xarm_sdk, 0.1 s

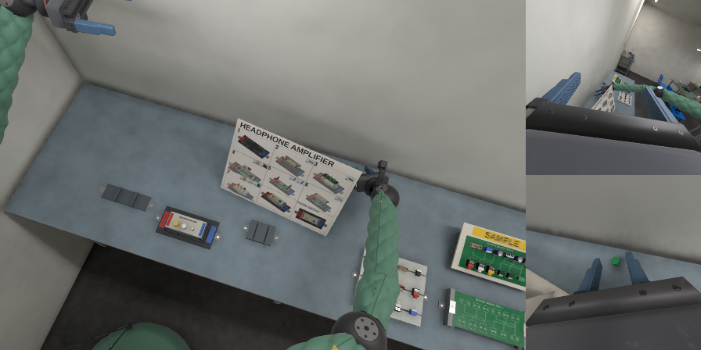R 998 -676 43, 70 30 -64, 40 -92 0, 43. L 893 24 660, 15 -99 -7, -98 -16 14, 110. Camera 374 -404 1230, 39 5 -92, 26 -96 5
right.set_servo_cartesian([998.4, -675.8, 43.3, 179.8, -49.9, 23.7])
right.set_gripper_position(333)
left.set_servo_cartesian([893.3, 23.6, 660.4, 117.1, -80.9, -18.0])
left.set_gripper_position(850)

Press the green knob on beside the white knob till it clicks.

right.set_servo_cartesian([1003.3, -674.5, 38.3, 179.8, -49.9, 23.7])
left.set_servo_cartesian([893.3, 23.1, 660.5, 116.9, -81.0, -17.8])
